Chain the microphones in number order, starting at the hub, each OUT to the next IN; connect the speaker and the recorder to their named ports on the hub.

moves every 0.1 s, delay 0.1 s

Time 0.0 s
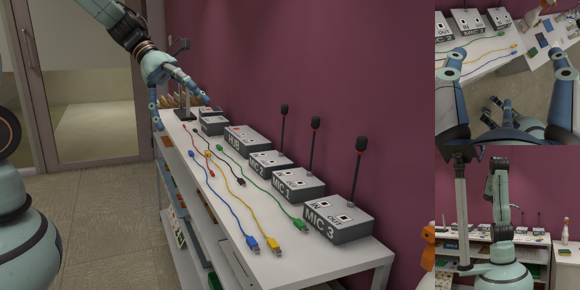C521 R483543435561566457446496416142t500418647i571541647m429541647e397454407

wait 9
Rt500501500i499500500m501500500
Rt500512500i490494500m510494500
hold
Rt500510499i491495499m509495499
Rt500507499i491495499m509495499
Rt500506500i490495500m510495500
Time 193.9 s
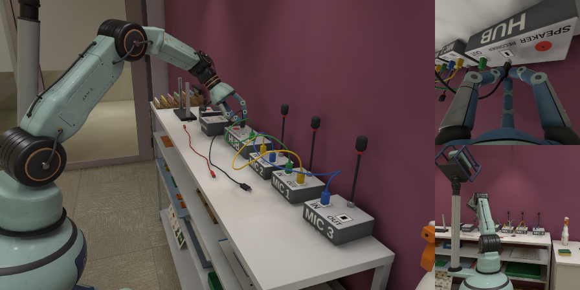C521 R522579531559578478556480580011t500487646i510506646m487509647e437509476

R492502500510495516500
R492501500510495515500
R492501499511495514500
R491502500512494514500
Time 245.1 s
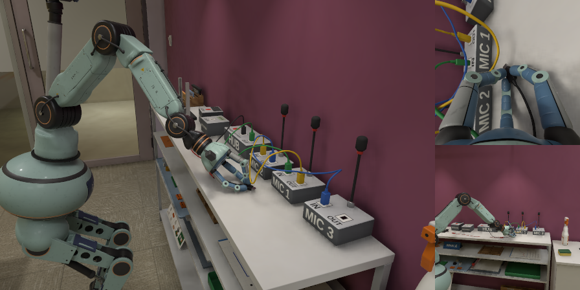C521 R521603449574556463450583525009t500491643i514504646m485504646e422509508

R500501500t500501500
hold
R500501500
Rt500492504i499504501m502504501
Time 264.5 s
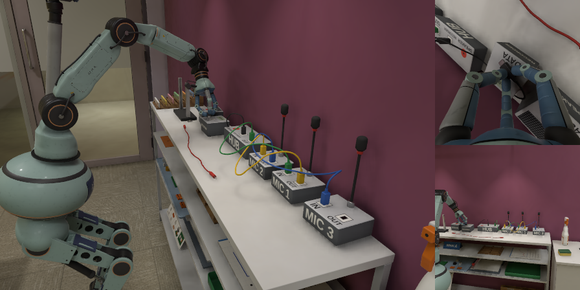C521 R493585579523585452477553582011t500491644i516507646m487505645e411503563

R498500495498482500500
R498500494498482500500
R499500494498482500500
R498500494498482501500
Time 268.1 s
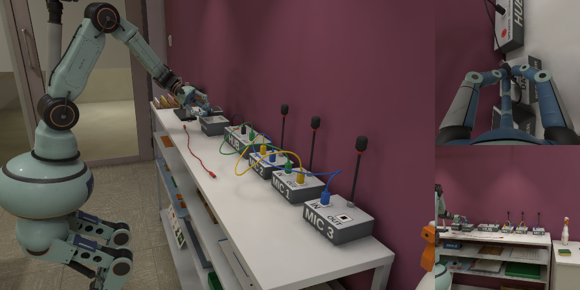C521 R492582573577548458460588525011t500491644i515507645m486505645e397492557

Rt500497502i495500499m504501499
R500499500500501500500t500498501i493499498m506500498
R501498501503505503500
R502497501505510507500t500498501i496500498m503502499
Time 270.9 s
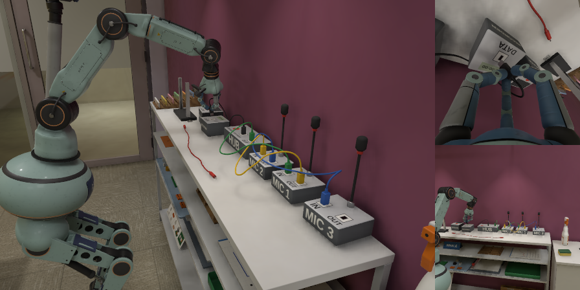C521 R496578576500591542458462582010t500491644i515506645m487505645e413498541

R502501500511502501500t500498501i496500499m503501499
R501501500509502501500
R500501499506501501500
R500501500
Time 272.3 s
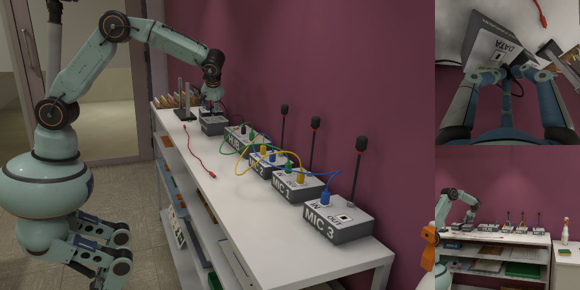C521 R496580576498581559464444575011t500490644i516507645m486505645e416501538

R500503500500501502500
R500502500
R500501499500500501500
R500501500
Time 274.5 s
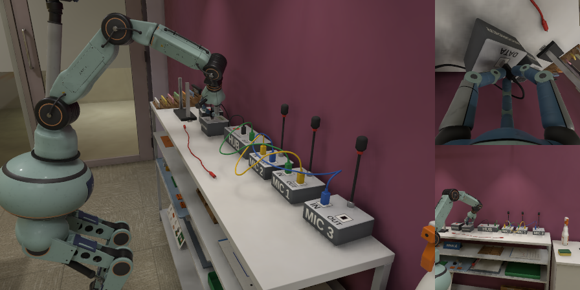C521 R497583574496580559466443575013t500489644i515508645m486506645e418502537

R501500497t500502499i492497496m508497496
R501500497i492497497
R501501497
hold
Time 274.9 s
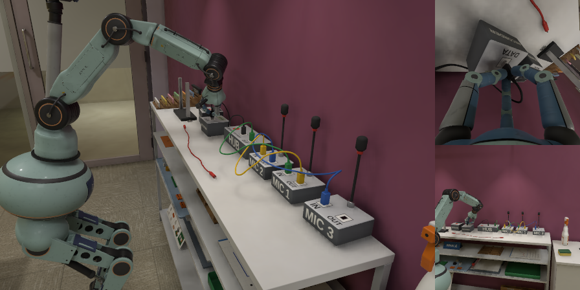C521 R497583573496580559466443575011t500491643i515507645m486505645e419502536

R500501499
hold
hold
hold
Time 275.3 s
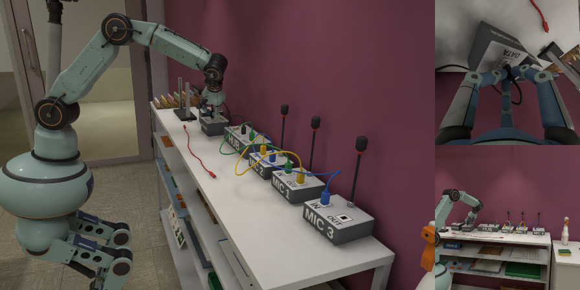C521 R497583573496580559466443575011t500491643i515507645m486505645e419503536

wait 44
R500499500t500502499i491496495m509498496
Rt500507496i485492491m515495492
R501498500500497501500t500509495i482491489m518493490
R501498501501494502500t500505498i484494492m516495492
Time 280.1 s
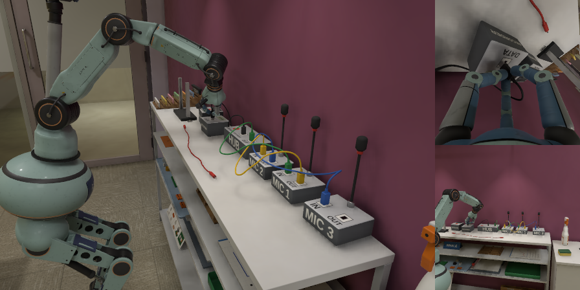C521 R497583573496580559466443575008t500493642i515505645m487503644e419503536

R501499502501494502500t500500501i487497494m513498494
R501499502501495501500
Ri486497494
hold
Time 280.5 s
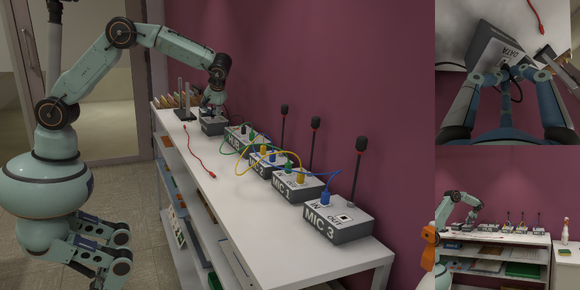C521 R497582573489580560461441571007t500495642i515505645m487503644e422506536

hold
Ri486498493
hold
hold
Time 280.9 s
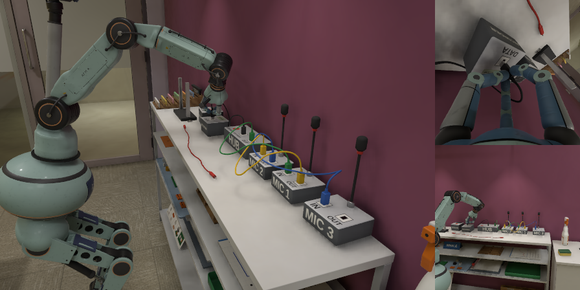C521 R497582573488579560461441571007t500495642i515505645m487503644e422506536

Rm513499494
R499500501
R498499503
R498499503m514499494
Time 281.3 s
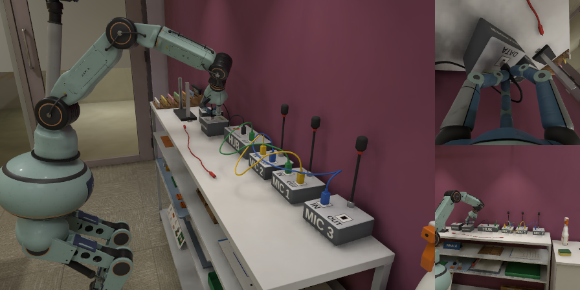C521 R497582574489579560461441571007t500495642i515505645m487503644e422506536

Ri486498493
R499501500
R500502500
R500503500
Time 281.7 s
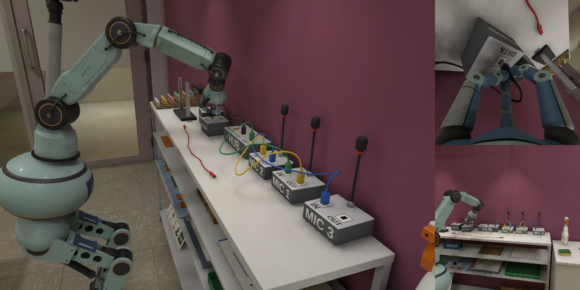C521 R497582574489579560461441571007t500495642i515505645m487503644e421505537

R500503500i485498493
R500502500
R500502500t500499500
Rm515499493
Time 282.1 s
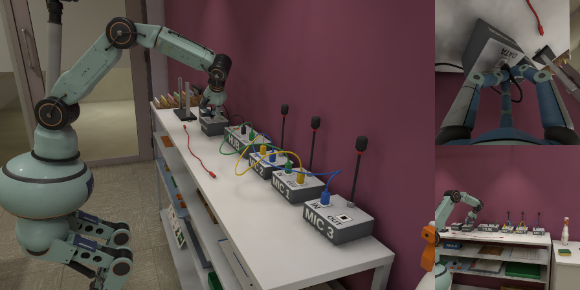C521 R497583574489579560461441571007t500495642i514506645m487503644e422505537

R501501498
R502502497t500503498i486494492m514496492
Rt500504498i484493491m516495491
Rt500505497i482492490m518494490
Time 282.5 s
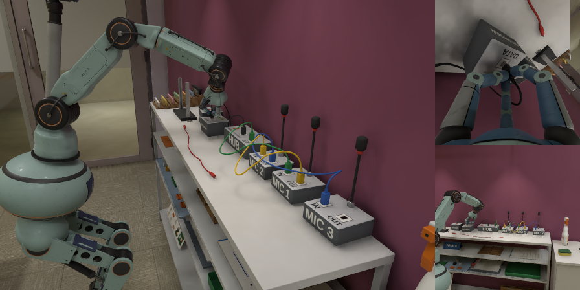C521 R497583573489579560461441571006t500495641i515506645m487503644e422506536

R500501500i482493489
hold
Ri481493489
Ri482493490
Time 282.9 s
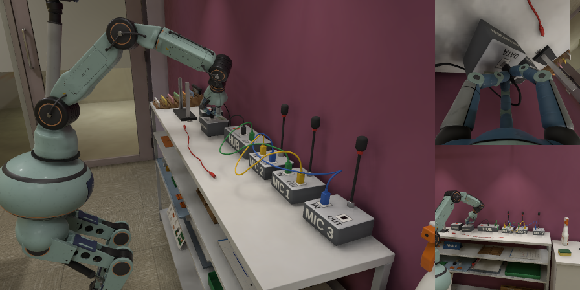C521 R497583573488579560461441571005t500496641i514505644m487502644e422506536

Rm519495490
R500503500
hold
R500504500m519496490
hold
Rt500503499
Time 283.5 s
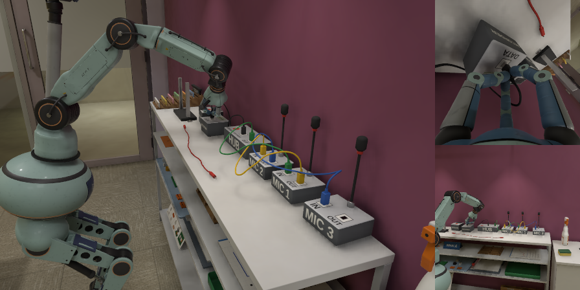C521 R497584573489579560461441571005t500496640i514505644m487502644e422506536

Ri481493490
hold
hold
R500504500
R500505500i481493489
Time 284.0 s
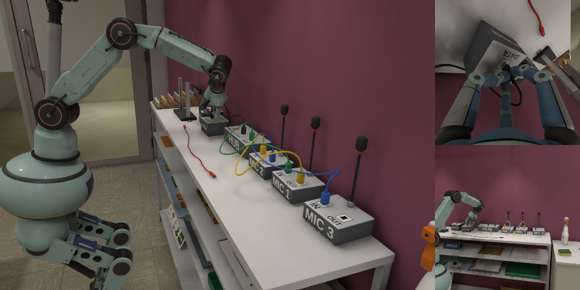C521 R497584573489579560461441571005t500497641i514506644m487503644e422506536

R501506501
R501507501
Rt500501499m520496489
hold
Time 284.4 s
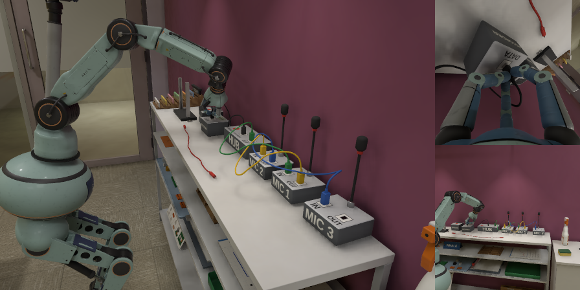C521 R497584573489579560461441571004t500498640i514507644m487503644e423506536

hold
hold
R500506501
R500508501
R500509502
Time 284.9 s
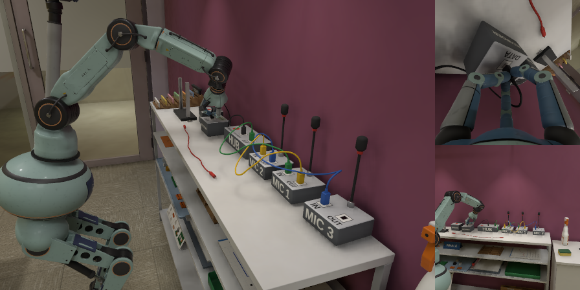C521 R497585573489579560461441570005t500497640i514507644m487503644e423506536

R500509502i482492490
R500509502m520497490
R500509502t500502499i483490490m518494490
R501509502
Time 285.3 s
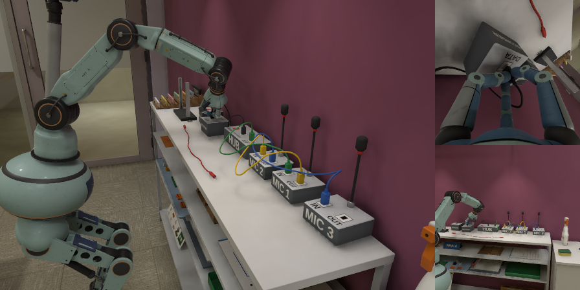C521 R497585573489579560461441570004t500498640i513508644m487503644e423507536

hold
hold
hold
hold
R500505501t500498502i489493495m514498494
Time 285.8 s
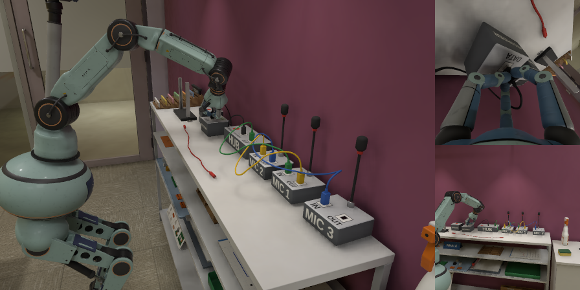C521 R497586573489579560461441571004t500498639i513507644m486502644e423507536

R500503500t500497502i493496497m509499497
R500502500t500499500i497499499m503500499
R500501500i500501500m499500500
Rt500498499i502502500m498501500
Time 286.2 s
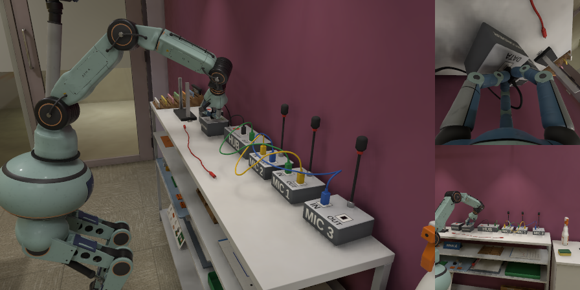C521 R497586573488579560461441571007t500497640i514508644m485503644e423507536

Rt500497500i503502500m498502500
R500499500
R500498500499500500500
R500496501493501499500t500498501i498499500
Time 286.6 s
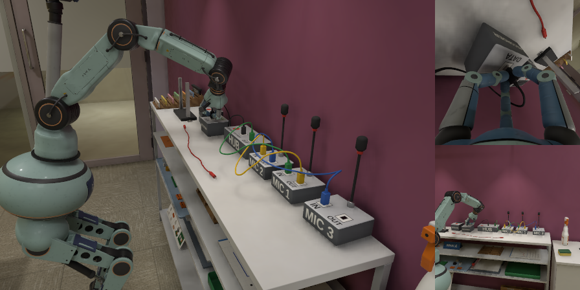C521 R497586573488579560461441571012t500494640i517510644m483504644e423507536

R499494503487502498500t500491504i500500501m499503501
R498492504484503497500t500488505i501500501m499505501
R499492504482503497500t500489505i502501502m499505502
R499492504481503497500i502501501
